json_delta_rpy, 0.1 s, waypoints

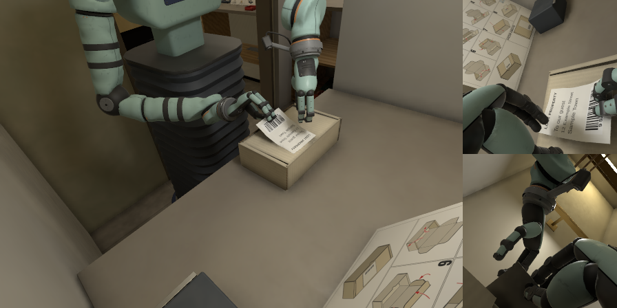R 453 -140 944, 95 -5 -31, 31 -1 95, 0, tips 13 34 103, 18 42 105, 3 40 104. L 514 -107 959, -6 6 -100, -67 74 9, 30, tips 13 -18 104, 17 -61 105, 4 -61 105. Base. Camera 775 -571 1286, -57 52 -63, 74 66 -12

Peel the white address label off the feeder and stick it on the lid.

{"right": {"position": {"x": -1.1, "y": -0.7, "z": -3.9}, "rotation": {"roll": 0.0, "pitch": 0.1, "yaw": 0.0}, "thumb": {"thumb_x": 2.9, "thumb_y": 21.7, "thumb_z": -11.1}, "index": {"index_x": -1.8, "index_y": -15.7, "index_z": -9.0}, "middle": {"middle_x": 2.1, "middle_y": -9.6, "middle_z": -5.9}}, "left": {"position": {"x": 9.2, "y": -12.9, "z": -7.9}, "rotation": {"roll": 0.3, "pitch": 0.1, "yaw": -4.8}, "thumb": {"thumb_x": 0.3, "thumb_y": 0.8, "thumb_z": -0.2}, "index": {"index_x": 0.0, "index_y": -0.2, "index_z": 0.0}, "middle": {"middle_x": 0.0, "middle_y": -0.1, "middle_z": -0.4}}, "base": {"forward": 0.1, "left": 0.3, "turn_left": 0.0}}
